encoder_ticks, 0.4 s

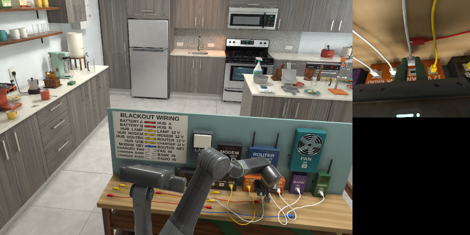R joints 47 42 62 26 58 -57, 527 -466 50, 50 0 -87, 0 100 0, 16. Torso joints 313. Base. Camera -667 -139 983, 91 11 -40, 12 -99 2
2581,2527,2748,2339,2705,1397,16,313,0,0,2048

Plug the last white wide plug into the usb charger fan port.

2578,2528,2745,2340,2704,1400,0,313,0,0,2048
